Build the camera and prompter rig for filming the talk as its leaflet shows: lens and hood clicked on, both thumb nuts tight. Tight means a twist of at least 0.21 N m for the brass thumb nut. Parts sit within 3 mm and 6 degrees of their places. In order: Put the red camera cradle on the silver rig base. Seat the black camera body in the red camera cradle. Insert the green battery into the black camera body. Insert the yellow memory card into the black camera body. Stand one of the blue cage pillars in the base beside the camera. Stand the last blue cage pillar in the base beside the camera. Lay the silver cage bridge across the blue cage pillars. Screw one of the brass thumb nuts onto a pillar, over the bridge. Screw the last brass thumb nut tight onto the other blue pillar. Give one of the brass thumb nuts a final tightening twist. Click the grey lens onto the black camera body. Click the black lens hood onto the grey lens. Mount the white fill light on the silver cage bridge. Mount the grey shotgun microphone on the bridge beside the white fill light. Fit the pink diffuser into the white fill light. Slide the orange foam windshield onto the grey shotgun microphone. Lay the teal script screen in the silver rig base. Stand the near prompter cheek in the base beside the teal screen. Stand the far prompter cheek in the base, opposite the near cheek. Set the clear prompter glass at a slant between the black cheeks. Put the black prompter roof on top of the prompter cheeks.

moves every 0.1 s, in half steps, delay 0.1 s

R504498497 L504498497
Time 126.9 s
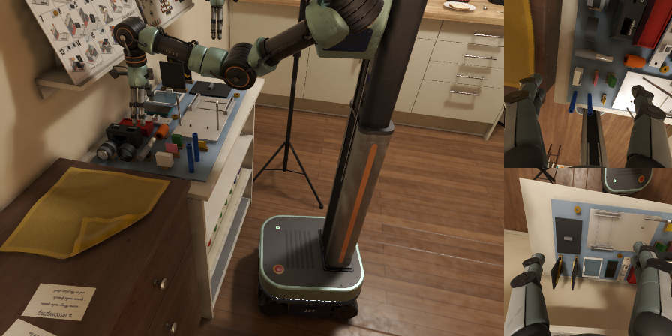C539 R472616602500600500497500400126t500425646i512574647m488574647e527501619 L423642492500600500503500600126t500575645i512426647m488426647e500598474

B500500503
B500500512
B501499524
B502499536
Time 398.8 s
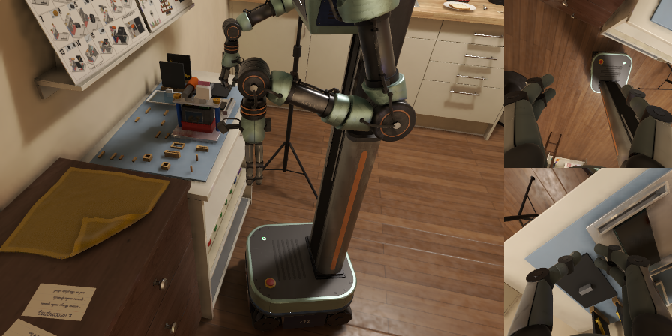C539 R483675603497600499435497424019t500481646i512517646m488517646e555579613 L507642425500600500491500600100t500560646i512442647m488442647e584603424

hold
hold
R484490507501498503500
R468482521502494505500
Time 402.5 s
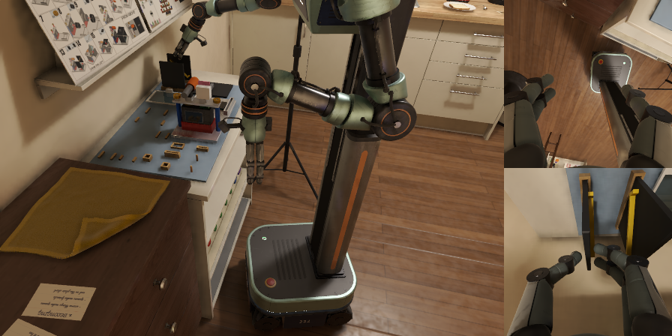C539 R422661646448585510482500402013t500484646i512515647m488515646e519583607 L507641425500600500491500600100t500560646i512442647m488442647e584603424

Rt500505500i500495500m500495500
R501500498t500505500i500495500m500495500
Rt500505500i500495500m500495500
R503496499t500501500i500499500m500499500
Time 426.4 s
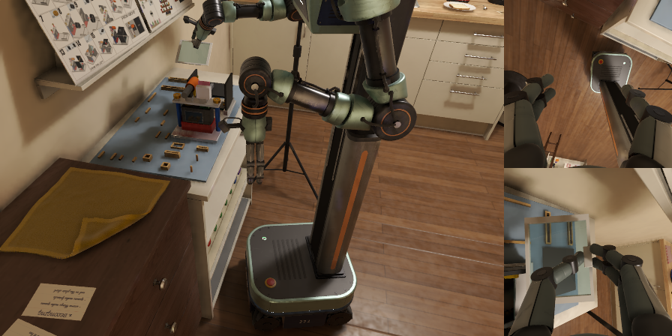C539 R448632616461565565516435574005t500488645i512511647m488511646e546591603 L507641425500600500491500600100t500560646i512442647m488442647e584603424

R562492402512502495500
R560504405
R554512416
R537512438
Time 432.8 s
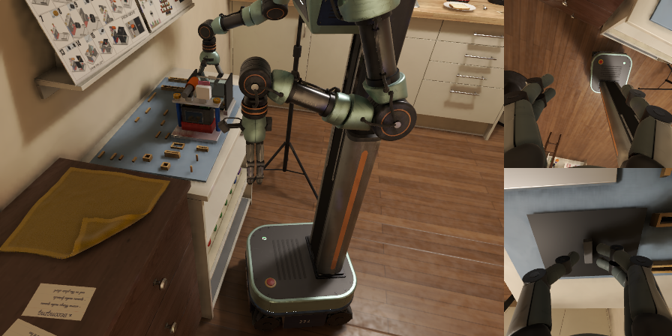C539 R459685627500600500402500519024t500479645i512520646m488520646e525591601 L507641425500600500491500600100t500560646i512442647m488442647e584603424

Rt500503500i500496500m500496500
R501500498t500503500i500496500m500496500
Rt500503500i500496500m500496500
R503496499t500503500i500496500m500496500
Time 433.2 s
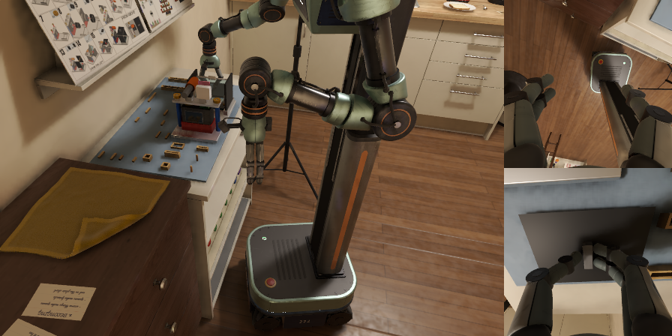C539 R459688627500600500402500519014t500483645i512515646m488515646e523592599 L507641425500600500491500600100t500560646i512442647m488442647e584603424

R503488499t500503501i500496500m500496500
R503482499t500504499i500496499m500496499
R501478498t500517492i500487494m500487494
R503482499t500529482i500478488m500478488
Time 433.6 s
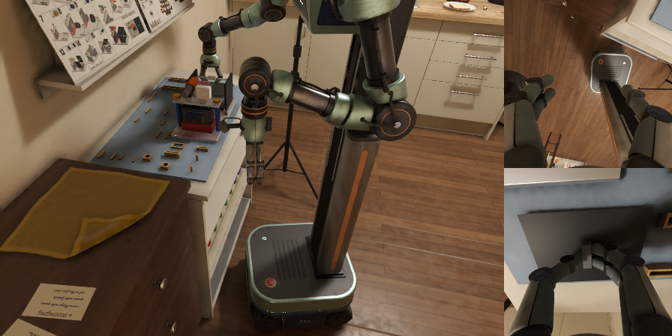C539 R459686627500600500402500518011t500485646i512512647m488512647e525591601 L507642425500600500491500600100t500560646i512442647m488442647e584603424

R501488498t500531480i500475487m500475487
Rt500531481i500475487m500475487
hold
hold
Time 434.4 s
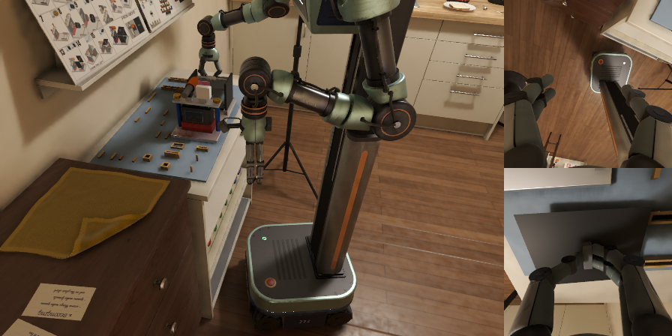C539 R458679628500600500402500519007t500487644i512512646m488512646e527589603 L507641425500600500491500600100t500560646i512442647m488442647e584603424

R495398488501500503500
R499400477501500503500
R505404459501500503500
R512416442
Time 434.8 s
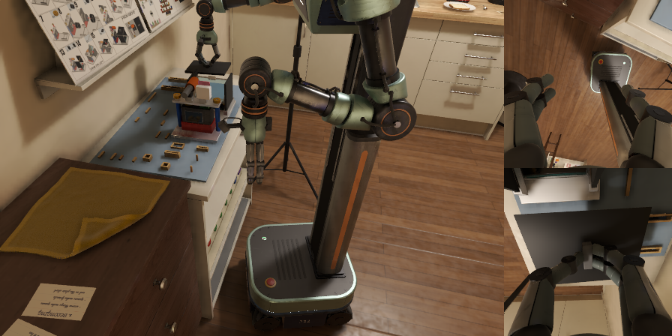C539 R457658624498600501402498518007t500487644i512512646m488512646e534579614 L507641425500600500491500600100t500560646i512442647m488442647e584603424

R518436423499500502500
R521458406499500502500
R520478399501500503500
R517490397
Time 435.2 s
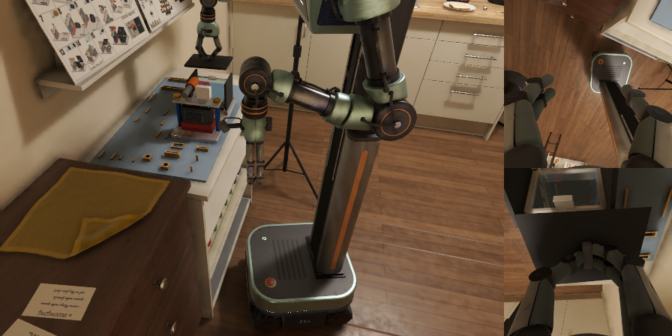C539 R461647607496600502402496518007t500487644i512512646m488512646e538569621 L507641425500600500491500600100t500560646i512442647m488442647e584603424

R514498402499500502500
R511500415499500502500
R509502436
R506502457
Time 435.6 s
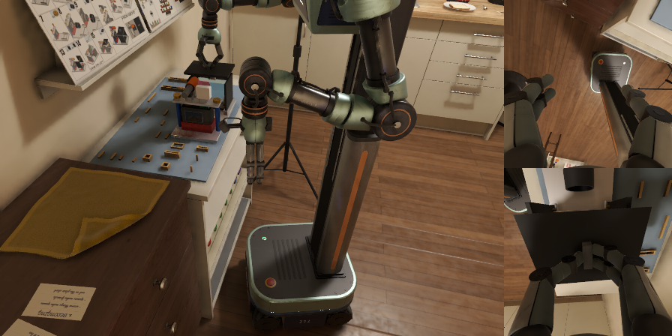C539 R463647588495600502402495518007t500487644i512512646m488512646e542582612 L507641425500600500491500600100t500560646i512442647m488442647e584603424

R504500481
R503500495
hold
hold
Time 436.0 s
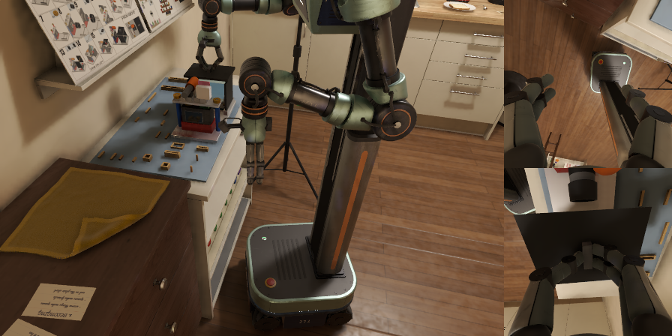C539 R464647584495600502402495518007t500487644i512512646m488512646e542587607 L507642425500600500491500600100t500560646i512442647m488442647e584603424

hold
R502504497501500503500
R502510497
R502512497501500503500
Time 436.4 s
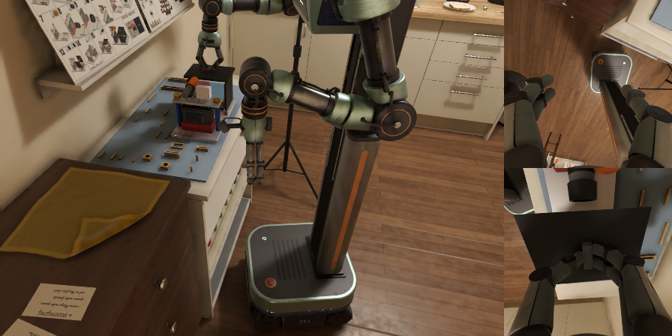C539 R464648584494600502402494518007t500487644i512512646m488512646e543588607 L507642425500600500491500600100t500560646i512442647m488442647e584603424

R501514498
R503512499
R501508498
R501504498
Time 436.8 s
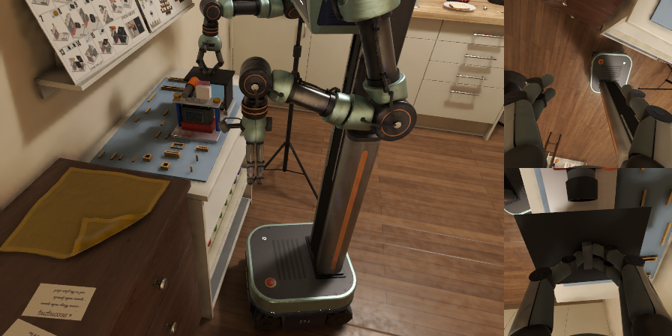C539 R464652584493600502402493518007t500487644i512512646m488512646e544590604 L507641425500600500491500600100t500560646i512442647m488442647e584603424

R501500498
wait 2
Rt500516492i500486494m500486494
Rt500499500i500499500m500499500
Rt500499500i500501500m500501500
Rt500498500i500503500m500503500
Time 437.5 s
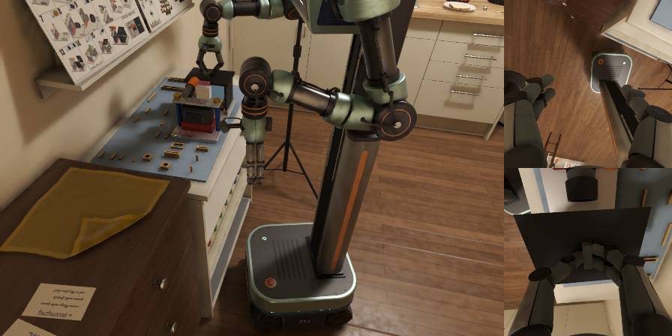C539 R464652584493600502402493518010t500485644i512512646m488512646e544590604 L507641425500600500491500600100t500560646i512442647m488442647e584603424

Rt500498500i500503500m500503500
R503494499
R503482499
R504468497t500497500i500505500m500505500
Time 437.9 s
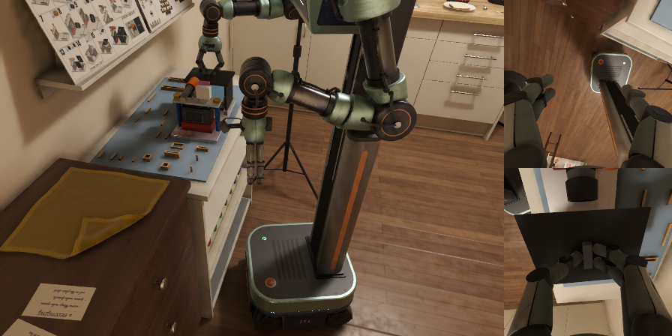C539 R464652584493600502402493518015t500483644i512515646m488515646e544590604 L507642425500600500491500600100t500560646i512442647m488442647e584603424

R506458497t500487501i500513500m500514500
R510454494t500479501i500521500m500521500
R522448485i500518500m500518500
R535440474
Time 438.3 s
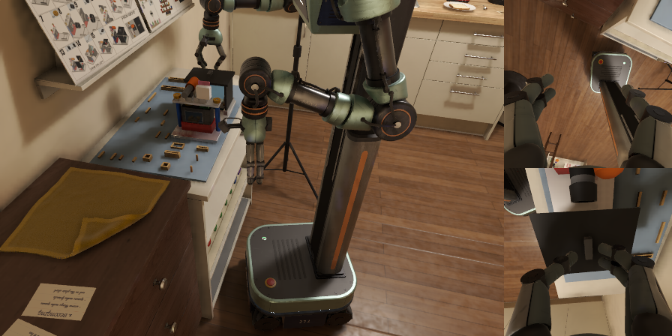C539 R465644583493600503402493518038t500472645i512526647m488527647e543584610 L507642425500600500491500600100t500560646i512442647m488442647e584603424

R543444464
R540456461t500498500
R530470467
R520482477
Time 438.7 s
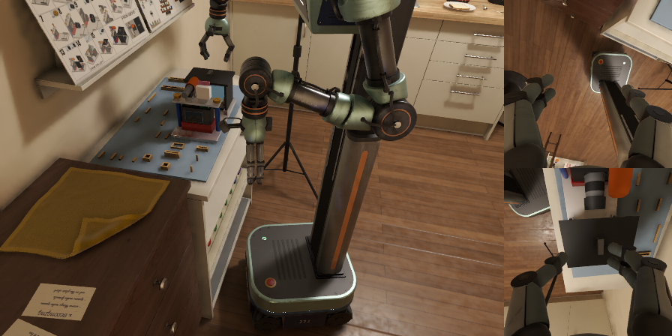C539 R472633577493600503402492518059t500462645i512537646m488537646e544574618 L507641425500600500491500600100t500560646i512442647m488442647e584603424

R509492489
R503496495
hold
R503498499
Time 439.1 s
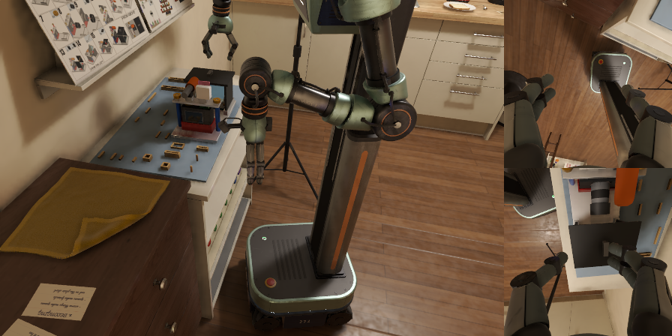C539 R475630574493600502402493518059t500461645i512537646m488537646e544574618 L507642425500600500491500600100t500560646i512442647m488442647e584603424

hold
hold
hold
hold
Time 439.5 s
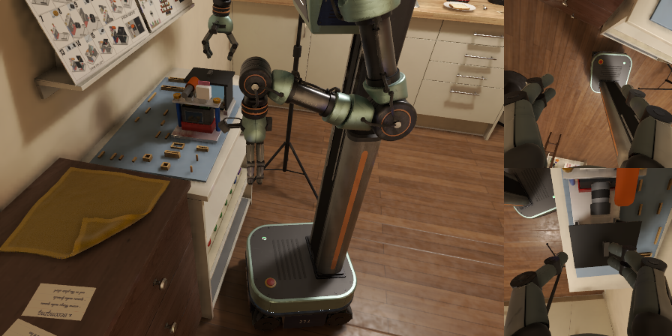C539 R475630574493600502402493518059t500461645i512537646m488538646e544574618 L507641425500600500491500600100t500560646i512442647m488442647e584603424

hold
hold
hold
hold
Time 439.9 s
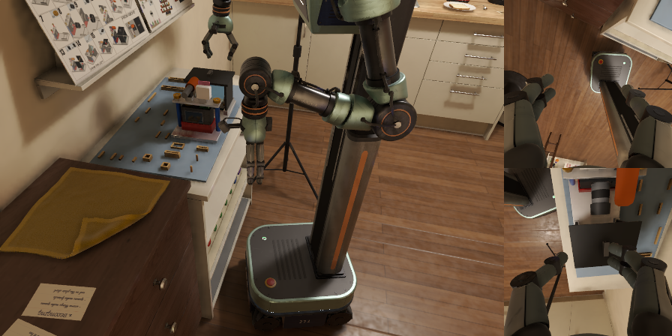C539 R475630574493600502402493518059t500461645i512537646m488538646e544574618 L507641425500600500491500600100t500560646i512442647m488442647e584603424

hold
hold
hold
hold
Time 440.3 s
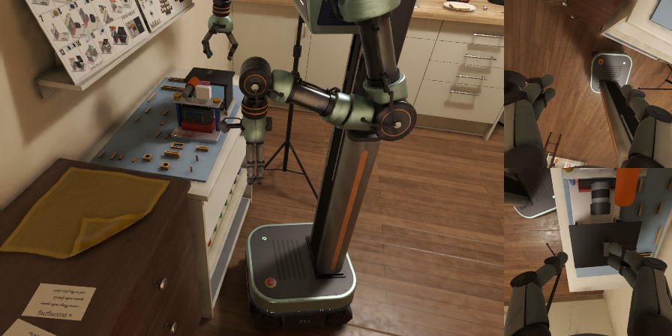C539 R475630574493600502402493518059t500461645i512537646m488538646e544574618 L507641425500600500491500600100t500560646i512442647m488442647e584603424

done
